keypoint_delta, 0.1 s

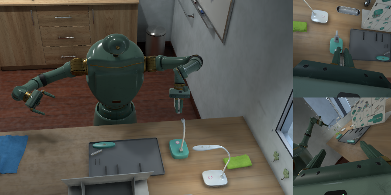R -528 1301 1479, 92 7 -38, -38 40 -83, 110. L 235 1207 1364, 1 86 -52, -100 0 -2, 12. Base. Camera 1494, 3 63 77, 100 -5 0

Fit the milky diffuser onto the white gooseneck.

R500500500 L518488488530499498506499503 B500500500
